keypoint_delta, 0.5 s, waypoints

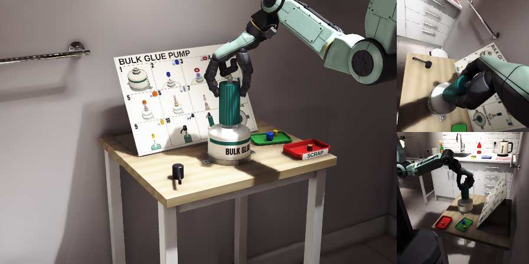R 81 407 1465, 0 100 0, -98 0 18, 50, tips 19 21 149, 31 89 150, 8 90 150, -13 51 68. Camera 607, 0 34 94, 100 1 0

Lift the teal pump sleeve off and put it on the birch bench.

R501499501476500542522499455t499515498i499491499m500493499r500501499
